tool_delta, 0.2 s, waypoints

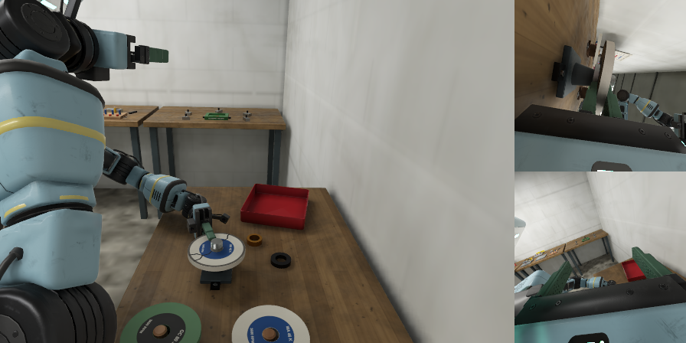R -218 18 583, 20 7 98, 97 8 -21, 110. L -111 505 743, 40 0 -92, 0 -100 0, 13. Camera 572, 1 37 93, 100 -3 0

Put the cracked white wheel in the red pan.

R500500500 L500504500499500500487
